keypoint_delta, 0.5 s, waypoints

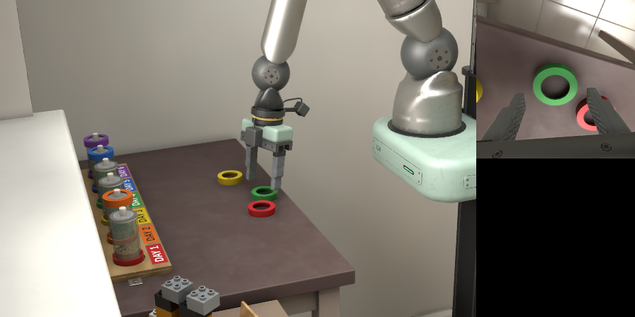R 21 618 1495, -11 99 -9, 63 0 -78, 69. Camera 659, -2 36 93, 100 5 0

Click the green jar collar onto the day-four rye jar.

R499525499500501501500501501
